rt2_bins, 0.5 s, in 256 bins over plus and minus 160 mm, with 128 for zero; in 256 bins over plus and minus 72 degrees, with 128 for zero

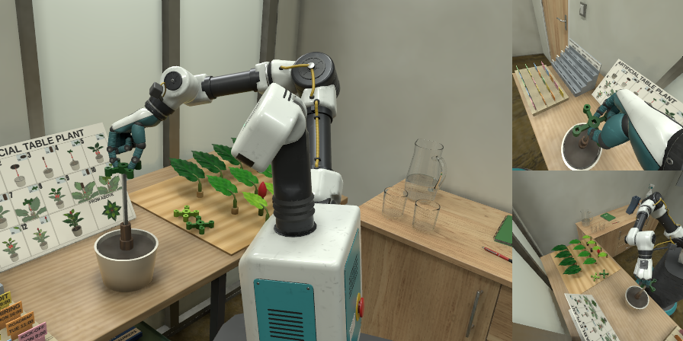R 509 -259 309, -5 36 -93, 99 15 0, 9, tips 16 29 124, 17 63 125, 7 45 63, -10 43 56, -22 41 51. Base. Camera -118 768 823, 27 -88 -40, -95 -31 6

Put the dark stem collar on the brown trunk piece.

0 128 128 121 128 128 128 255 128 128 128 128 128 128 128 128 128 128 128 128 128 128 128 128 128 128
